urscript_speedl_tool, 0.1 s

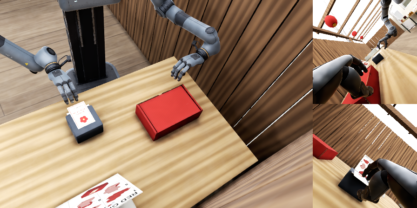R -227 971 603, 39 71 -59, 40 -71 -58, 38, tips 17 20 123, 26 74 124, 6 74 124, -15 75 121. L 241 943 757, -40 79 -46, 65 60 48, 43, tips 17 -17 124, 26 -76 124, 6 -77 124, -15 -76 121. Base. Camera 1055, 12 84 52, 99 -14 0

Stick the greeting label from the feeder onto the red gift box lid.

speedl(in_tool([-0.005, 0.067, 0.113, 0.00, 0.00, 0.00]), a=5) # right
rq_move(168) # right
set_thumb([-0.001, 0.041, 0.000]) # right
set_index([0.001, -0.045, 0.003]) # right
set_middle([0.000, -0.042, 0.000]) # right
set_ring([0.002, -0.058, 0.000]) # right
speedl(in_tool([0.000, 0.000, 0.000, 0.00, 0.00, 0.00]), a=5) # left
rq_move(140) # left
set_thumb([0.000, 0.000, 0.000]) # left
set_index([0.000, 0.000, 0.000]) # left
set_middle([0.000, 0.000, 0.000]) # left
set_ring([0.000, 0.000, 0.000]) # left
set_base([0.000, 0.000, 0.00])
